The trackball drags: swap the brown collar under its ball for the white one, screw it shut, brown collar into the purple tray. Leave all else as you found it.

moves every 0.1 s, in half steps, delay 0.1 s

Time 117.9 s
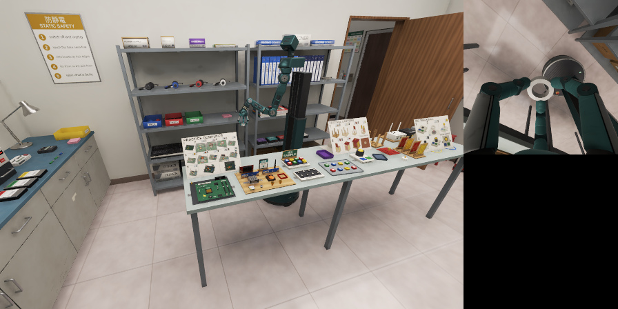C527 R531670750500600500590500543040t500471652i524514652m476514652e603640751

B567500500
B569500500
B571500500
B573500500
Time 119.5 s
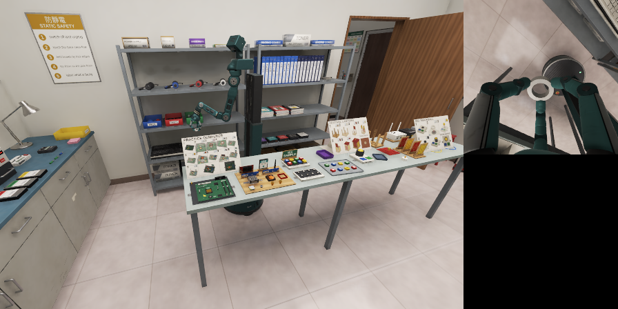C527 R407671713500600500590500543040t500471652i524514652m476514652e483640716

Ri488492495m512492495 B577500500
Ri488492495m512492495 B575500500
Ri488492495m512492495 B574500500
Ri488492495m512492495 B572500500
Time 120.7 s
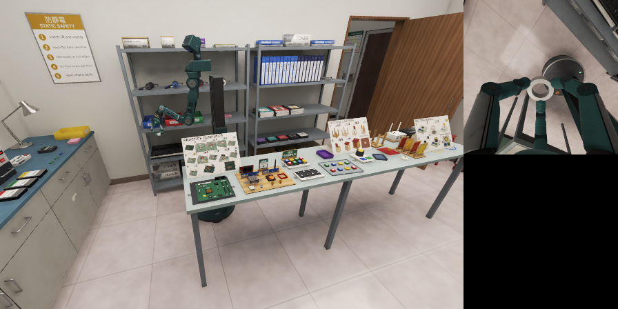C527 R324671689500600500590500543040t500471652i524514652m476514652e397640691

Ri489491495m512492495 B552500500
Ri489491495m512492495 B549500500
Ri489491495m512492495 B546500500
Ri489491495m512492495 B544500500
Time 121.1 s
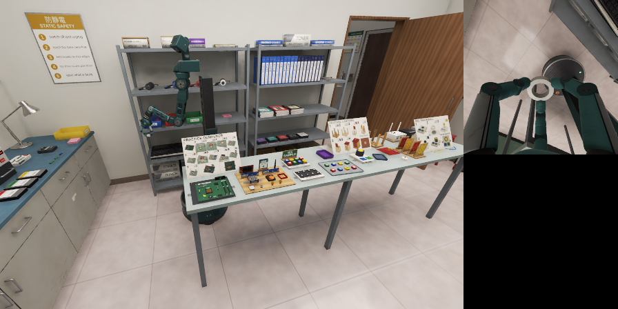C527 R299671682500600500590500543040t500471652i524514652m476514652e375640684

Ri489491495m512492495 B540500500
Ri489491495m512492495 B536500500
Ri489491495m512492495 B533500499
Ri489491495m512492495 B530500500
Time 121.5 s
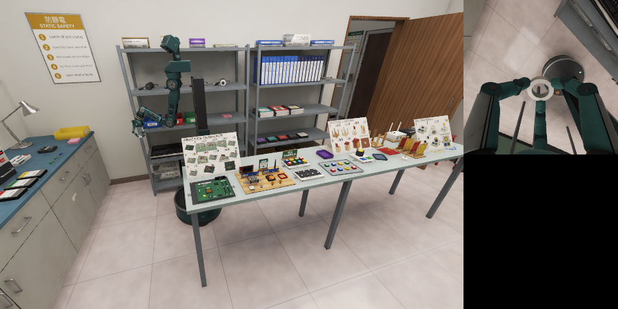C527 R285671677500600500590500543040t500471652i524514652m476514652e359640679

Ri489491495m511492495 B526500500
Ri489491495m511491495 B522500500
Ri489491495m512491495 B518500500
Ri489491495m511491495 B514500500
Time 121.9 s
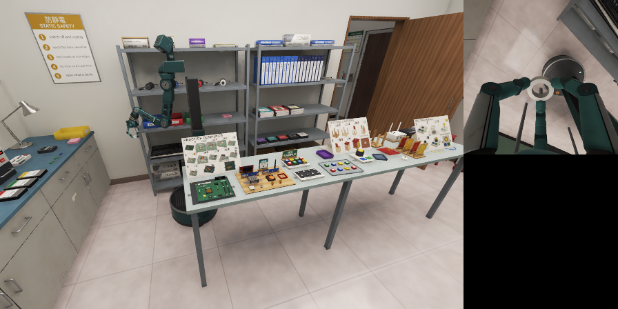C527 R272671674500600500590500543040t500471652i524514652m476514652e348640676

Ri489491495m511491495 B510500500
Ri489491495m511491495 B507500500
Ri489491495m511491495
Ri489491495m511491495 B504500503
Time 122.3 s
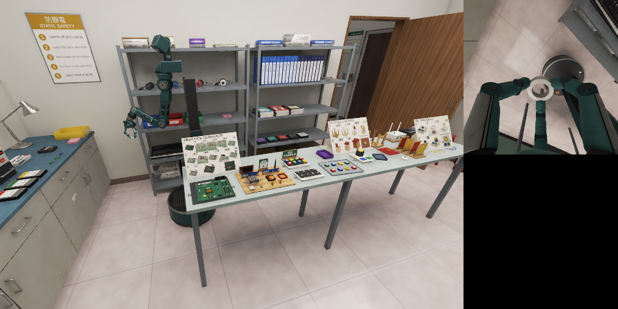C527 R268671672500600500590500543040t500471652i524514652m476514652e343640675

Ri489491495m511491495 B508500508
Ri489491495m511491495 B515500514
Ri489491495m511491495 B522500521
Ri489491495m511491495 B530500527
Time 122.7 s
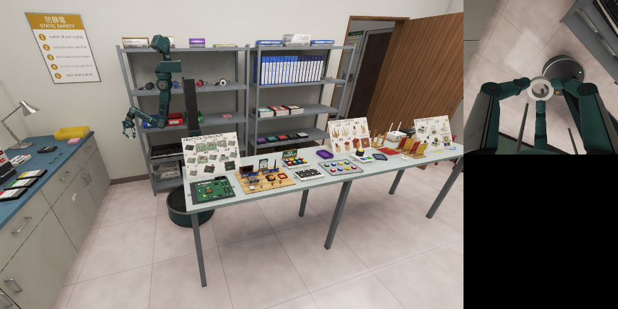C527 R265670670500600500590500545040t500471652i524514652m476514652e340640673

R495502496i489491495m511491495 B537501533
Ri489491495m511491495 B542501539
R499502496i489491495m511491495 B547502543
Ri489491495m511491495 B552502547
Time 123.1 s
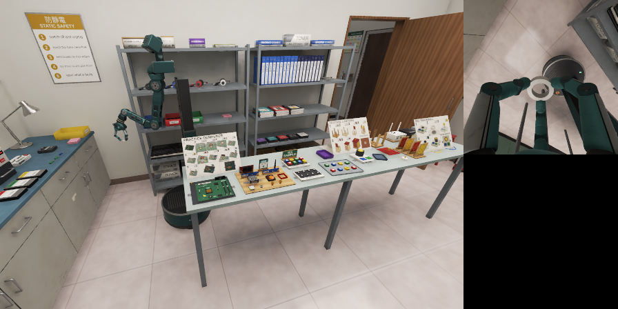C527 R252670654500600500585500553040t500471652i524514652m476514652e327640664

Ri489491495m511491495 B557502551
Ri489491495m511491495 B561503555
Ri489491495m511491495 B566503560
Ri489491495m511491495 B569504562
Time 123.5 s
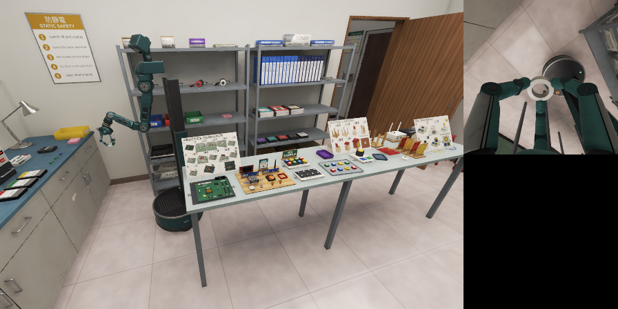C527 R235670626500600500576500565040t500471652i524514652m476514652e308640648

Ri489491495m511491495 B571504564
Ri489491495m511491495 B573505566
Ri489491495m511491495 B574505566
Ri489491495m511491495 B575505567
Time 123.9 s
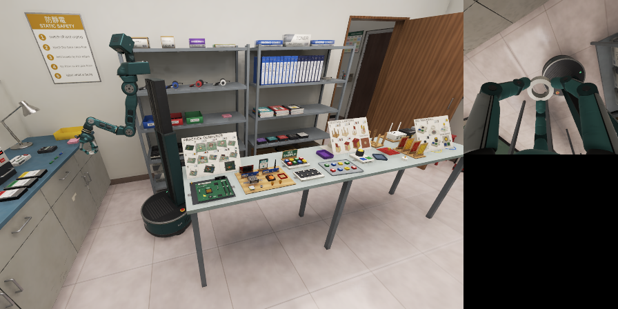C527 R220671589500600500563500578040t500471652i524514652m476514652e287640624

Ri489491495m511491495 B575505566
Ri489491495m511491495 B575505566
Ri489491495m511491495 B573505564
Ri489491495m511491495 B571504563
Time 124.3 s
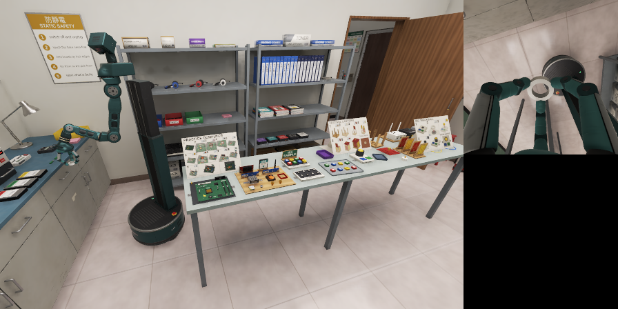C527 R212671546500600500546500589040t500471652i524514652m476514652e271640594

Ri489491495m511491495 B569504560
Ri489491495m511491495 B566504558
Ri489491495m511491495 B562504555
Ri489491495m511491495 B557503551
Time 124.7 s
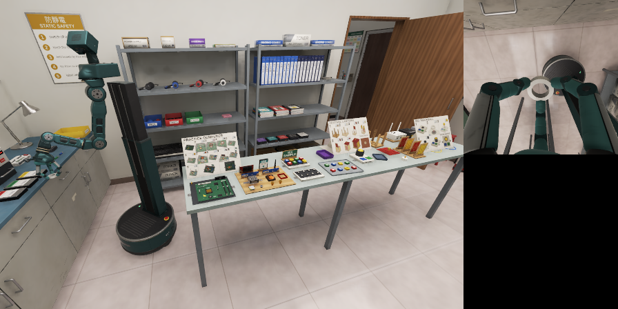C527 R211671506500600500529500596040t500471652i524514652m476514652e261640564

Ri489491495m511491495 B553503546
Ri489491495m511491495 B548503542
Ri489491495m511491495 B542502536
Ri489491495m511491495 B535502529
